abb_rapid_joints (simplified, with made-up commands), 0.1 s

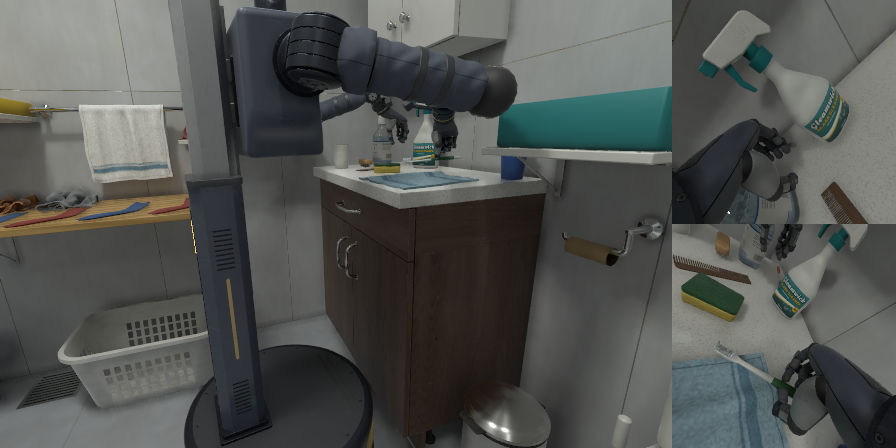R joints 77 20 -78 89 62 -63 25, 582 43 911, 1 0 -100, 71 70 1, 3, tips 18 33 107, 19 58 108, 6 44 65, -10 42 57, -21 42 52. L joints 64 56 -51 93 49 -70 22, 649 366 971, 14 17 -98, -99 10 -13, 30, tips 15 -24 124, 21 -69 125, 4 -69 125, -12 -70 122, -27 -72 109. Torso joints 638. Base. Camera -173 -810 1000, 40 88 -26, 91 -42 -3
T_ROB_R: MoveAbsJ [76.7,19.8,-77.6,89.4,61.7,-63.3,25.5], v10, fine, tool0;
T_ROB_R: g_MoveTo 2.7;
T_ROB_R: Set_thumb [17.9,33.3,106.7];
T_ROB_R: Set_index [18.8,57.6,107.8];
T_ROB_R: Set_middle [6.2,44.4,64.6];
T_ROB_R: Set_ring [-9.7,42.1,57.0];
T_ROB_R: Set_little [-21.4,41.7,51.8];
T_ROB_L: MoveAbsJ [63.7,56.2,-50.7,93.4,49.4,-70.1,22.3], v10, fine, tool0;
T_ROB_L: g_MoveTo 30.1;
T_ROB_L: Set_thumb [15.1,-24.2,124.1];
T_ROB_L: Set_index [20.9,-69.3,125.5];
T_ROB_L: Set_middle [4.2,-69.4,125.4];
T_ROB_L: Set_ring [-12.4,-70.0,121.7];
T_ROB_L: Set_little [-27.5,-71.9,109.2];
Set_torso [638.4];
Set_base [0.0,0.0,0.0];

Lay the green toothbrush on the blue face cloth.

T_ROB_R: MoveAbsJ [75.8,22.1,-77.2,92.2,65.9,-62.1,18.4], v150, fine, tool0;
T_ROB_R: g_MoveTo 0.0;
T_ROB_R: Set_thumb [18.3,36.7,105.1];
T_ROB_R: Set_index [19.4,53.6,105.7];
T_ROB_R: Set_middle [6.1,44.4,65.4];
T_ROB_R: Set_ring [-9.8,42.3,56.7];
T_ROB_R: Set_little [-21.1,41.7,51.7];
T_ROB_L: g_MoveTo 30.0;
T_ROB_L: Set_thumb [15.3,-24.1,124.0];
T_ROB_L: Set_index [20.9,-68.6,125.7];
T_ROB_L: Set_middle [4.1,-69.3,125.4];
T_ROB_L: Set_ring [-12.4,-69.9,121.7];
T_ROB_L: Set_little [-27.4,-71.7,109.2];
Set_base [0.1,0.0,0.0];
